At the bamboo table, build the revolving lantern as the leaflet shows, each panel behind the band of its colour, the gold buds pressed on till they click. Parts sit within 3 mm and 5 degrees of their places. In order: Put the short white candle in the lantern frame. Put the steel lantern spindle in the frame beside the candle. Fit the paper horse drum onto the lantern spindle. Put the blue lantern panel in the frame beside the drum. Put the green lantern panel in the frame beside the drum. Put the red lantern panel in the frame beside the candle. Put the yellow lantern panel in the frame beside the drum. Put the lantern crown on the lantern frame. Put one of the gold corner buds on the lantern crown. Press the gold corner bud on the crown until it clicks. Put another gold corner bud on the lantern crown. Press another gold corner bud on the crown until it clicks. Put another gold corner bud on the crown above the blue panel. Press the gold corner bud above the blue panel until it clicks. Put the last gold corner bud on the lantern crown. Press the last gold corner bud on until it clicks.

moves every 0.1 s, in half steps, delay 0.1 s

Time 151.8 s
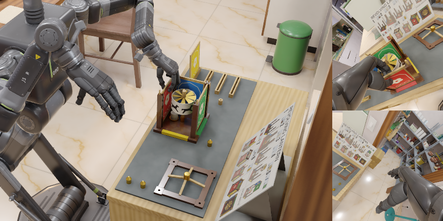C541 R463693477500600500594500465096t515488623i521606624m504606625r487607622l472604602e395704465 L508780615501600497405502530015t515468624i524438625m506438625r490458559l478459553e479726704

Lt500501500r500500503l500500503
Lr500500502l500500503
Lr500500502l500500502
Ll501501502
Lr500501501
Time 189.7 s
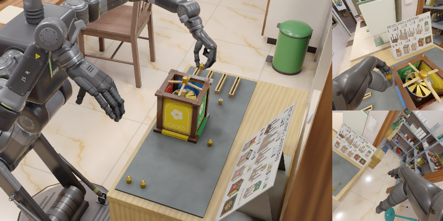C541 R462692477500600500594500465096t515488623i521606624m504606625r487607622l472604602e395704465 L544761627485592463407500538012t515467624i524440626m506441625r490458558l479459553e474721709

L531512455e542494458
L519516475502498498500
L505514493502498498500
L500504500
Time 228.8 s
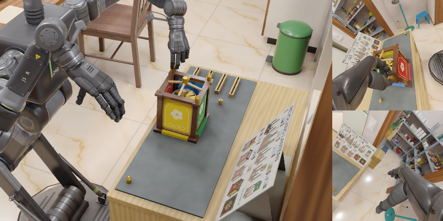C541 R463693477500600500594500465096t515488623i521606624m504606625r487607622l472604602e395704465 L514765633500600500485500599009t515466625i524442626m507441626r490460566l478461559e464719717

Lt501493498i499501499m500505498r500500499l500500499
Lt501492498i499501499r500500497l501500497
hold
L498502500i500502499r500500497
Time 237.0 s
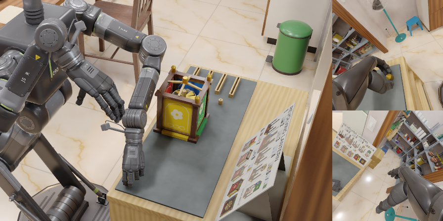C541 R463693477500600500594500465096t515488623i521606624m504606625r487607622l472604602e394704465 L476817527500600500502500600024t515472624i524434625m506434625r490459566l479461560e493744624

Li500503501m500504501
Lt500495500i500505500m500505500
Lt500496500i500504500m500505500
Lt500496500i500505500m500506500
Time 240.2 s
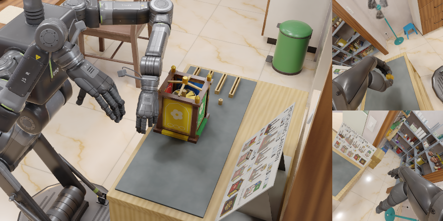C541 R463693477500600500594500465096t515488623i521606624m504606625r487607622l472604602e395704465 L488779561498600499510501600011t515467624i524440625m507442625r490458558l478459553e499719663

L532444591501506504500
L532444591500506502500
L532444593500508502500
L532448593501508504500e465484575
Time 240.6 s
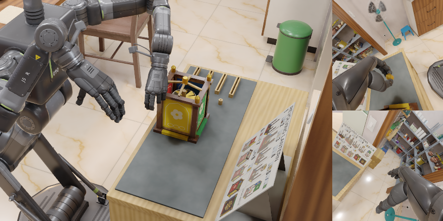C541 R463693477500600500594500465096t515488623i521606624m504606625r487607622l472604602e395704465 L495767580497600499515501599011t515467624i524440625m507442625r490458558l478459553e493717681

L532458591501506504500e465490567
L528474584502506502500e467502558
L519498559502504502500e477508538
L511514530e490508519
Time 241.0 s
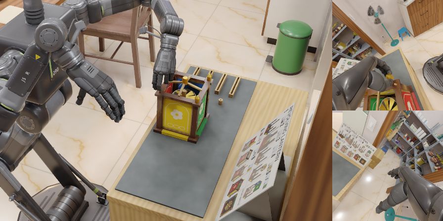C541 R463693477500600500594500465096t515488623i521606624m504606625r487607622l472604602e394704465 L501762596495600500519501598011t515467624i524440625m507442625r490458558l478459553e487717693

L504516511e497506505
L501508504
hold
hold
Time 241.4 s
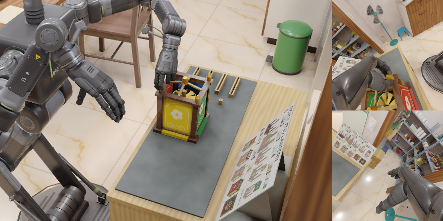C541 R463693477500600500594500465096t515488623i521606624m504606625r487607622l472604602e394704465 L501764598495600500519501598011t515467624i524440625m507442625r490458558l478459553e486718694

hold
L498500502496500499500
L499504504493500497500
L497510505
L497514503
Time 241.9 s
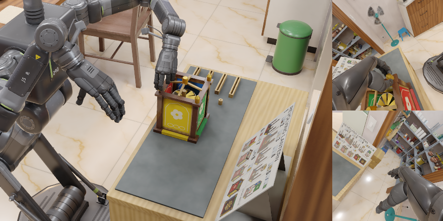C541 R463693477500600500594500465096t515488623i521606624m504606625r487607622l472604602e394704465 L501765598496600497519503598011t515467624i524440625m507442625r490458558l478459553e485719696

L498514502498500500500
L500512502
L500508502
hold
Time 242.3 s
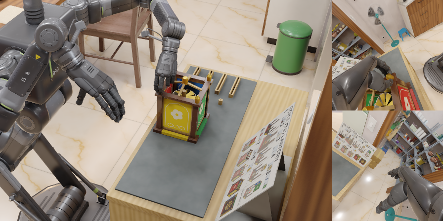C541 R463693477500600500594500465096t515488623i521606624m504606625r487607622l472604602e394704465 L501768598496600497519504598011t515466624i524440625m507442625r490458558l478459553e485720696

hold
Lt501496499
Lt500499500i500501500m500501500
Lt500501500i500499500m500499500
Lt500501500i500498500m500498500
Lt500502500i500498500m500498500
Lt500502500i500497500m500497500
Lt500506500i500495500m500493500r500501501l500500501
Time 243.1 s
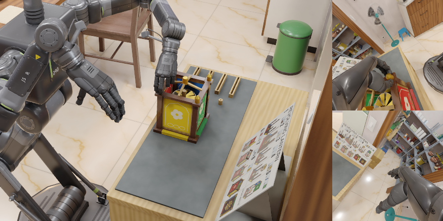C541 R463693477500600500594500465096t515488623i521606624m504606625r487607622l472604602e394704465 L501768598496600497519504598015t515469624i524438625m507440626r490458558l478459553e485720696

Lt500505500i500495500m500493500r500500503l501502503
Lr499499504
Lr500501505l501502503
L498496500l500500502
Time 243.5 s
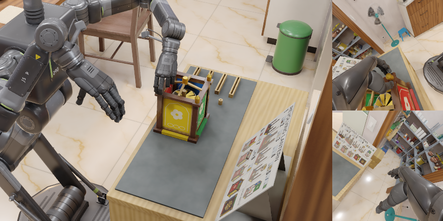C541 R463693477500600500594500465096t515488623i521606624m504606625r487607622l472604602e394704465 L501768598496600497519504598026t515474624i524433625m507433626r490457561l479461556e485720696

L496490501502500498500r500502503l500500502
L496484501505500495500
L496484501505500493500r500500502l500500502
L497486503503500495500r500500501
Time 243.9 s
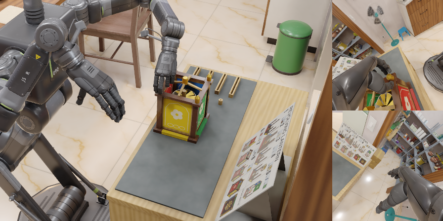C541 R463693477500600500594500465096t515488623i521606624m504606625r487607622l472604602e394704465 L501766598498600499519502598027t515474624i524432625m507432626r490460565l479462558e486718695

L497490503502500498500
hold
hold
hold
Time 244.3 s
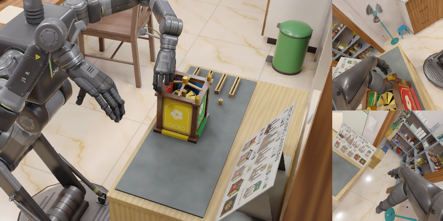C541 R463693477500600500594500465096t515488623i521606624m504606625r487607622l472604602e394704465 L501765598500600500519500598027t515474624i524432625m507432626r490459566l478461559e486718695

Lt500495500i500505500m500506500
hold
Li500506500m500506500
Lt500496500i500506500m500506500
Lt500496500i500506500m500506500
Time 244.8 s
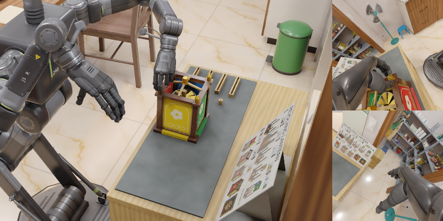C541 R463693477500600500594500465096t515488623i521606624m504606625r487607622l472604602e394704465 L501765598500600500519500598015t515469624i524439626m507439626r490459566l478461559e486718695

Lt500496500i500506500m500503500
Lt500496500i500506500m499500499
L498498502t500497499i499502499m499503498
Lt500494498i499503498m499505498r500500498l501499498
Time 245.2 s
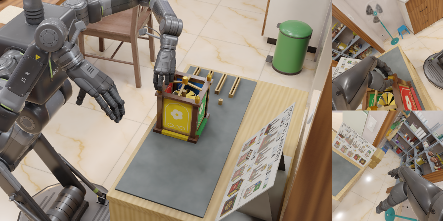C541 R463693477500600500594500465096t515488623i521606624m504606625r487607622l472604602e394704465 L501765598500600500519500598009t515466625i524443626m506441625r490459566l478461559e486718695

Lt501496498i499502498m500504499r500500497
L500502502l501499497
L498508502r500500497
L498512502r500500497l500500498
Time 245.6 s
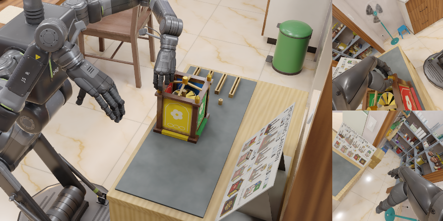C541 R463693477500600500594500465096t515488623i521606624m504606625r487607622l472604602e394704465 L501765598500600500519501598008t515466624i524443625m506442625r490459563l479460556e486718695

L499516504t500496499l500499498
L499520504502500500500t500495499m500504499r500499498
L499524504i499502500r500499498l500499498
L499524504r500499498
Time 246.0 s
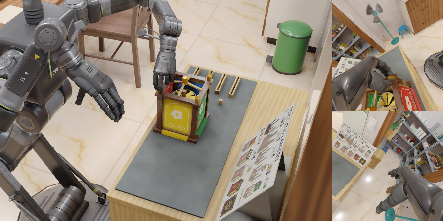C541 R462693477500600500594500465096t515488623i521606624m504606625r487607622l472604602e394704465 L501766598501600499519501598008t515466624i524443625m506443625r490459560l479459554e486718695

Lt501494499i499503500r500499498
Li499503499l500500499
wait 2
L499514506
L499504506
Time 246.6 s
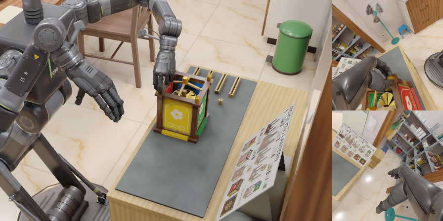C541 R462693477500600500594500465096t515488623i521606624m504606625r487607622l472604602e394704465 L501766598501600499519500598008t515466624i523443625m506443626r490458558l478459552e486718695

L499496504
L499492504
L499490504r499500499
Lm500506497
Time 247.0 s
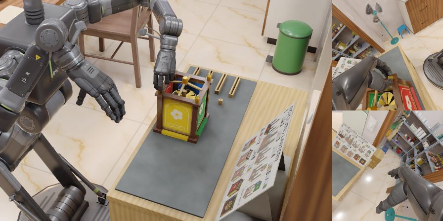C541 R463693477500600500594500465096t515488623i521606624m504606625r487607622l472604602e394704465 L501765598500600500519500598007t515464624i523443625m506442627r490458558l478459552e486718695

Lt500497499
Lt500496499m500505497
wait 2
L498480502t500499499i500499500m500503498r500500501e498486500
L497462503t500511501i501488501m500491500r501501503l501501503
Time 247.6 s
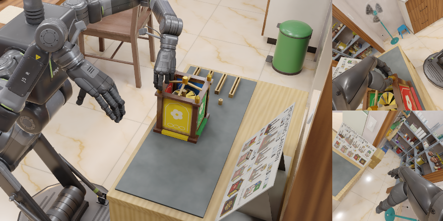C541 R463693477500600500594500465096t515488623i521606624m504606625r487607622l472604602e394704465 L501763598500600500519500598003t515462623i523445625m506444625r489458558l478459552e486717695

L495442507t500525502i501478502m500477501r501502506l500501503
L492428512t500528501i500475500m500473500r500501504l501501506
L484424530i500481499m500481499
L472430551i500490499r500500502l500501504
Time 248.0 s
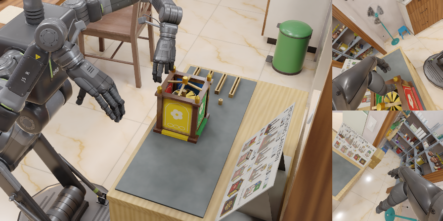C541 R463693477500600500594500465096t515488623i521606624m504606625r487607622l472604602e394704465 L499750601500600500519500598056t515489625i524419626m507417625r490459563l479461558e484713697

L461442568r500500502l500500502
L459450574t500501500r500500502l500500501
L460460570r500500502
L466464560
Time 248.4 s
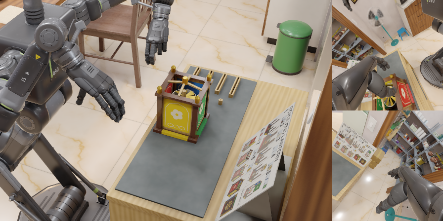C541 R462693477500600500594500465096t515488623i521606624m504606625r487607622l472604602e394704465 L492739615501600500519500598063t515492624i524415625m507414625r490460565l479461560e474712708

L475474544
L484482530
L491490516
hold
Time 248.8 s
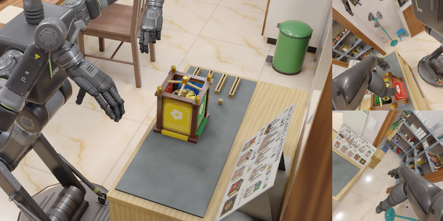C541 R462693477500600500594500465096t515488623i521606624m504606625r487607622l472604602e394704465 L488735622500600500519500598063t515492624i524415625m507414625r490460566l479461560e469712713

hold
hold
hold
hold
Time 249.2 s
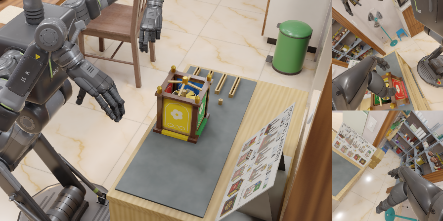C541 R463693477500600500594500465096t515488623i521606624m504606625r487607622l472604602e394704465 L488735622500600500519500598063t515492624i524415625m507414625r490460566l479461560e469712713

L500500500
hold
hold
L500500500
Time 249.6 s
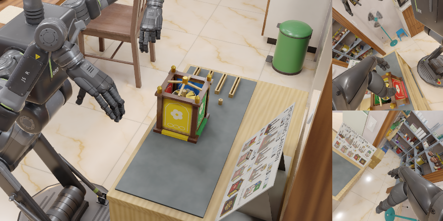C541 R462693477500600500594500465096t515488623i521606624m504606625r487607622l472604602e394704465 L488735622500600500519500598063t515492624i524415625m507414625r490460566l479461560e469712713

hold
hold
hold
hold
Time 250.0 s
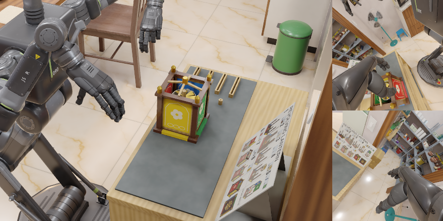C541 R462693477500600500594500465096t515488623i521606624m504606625r487607622l472604602e394704465 L488735622500600500519500598063t515492624i524415625m507414625r490460566l479461560e469712713

done
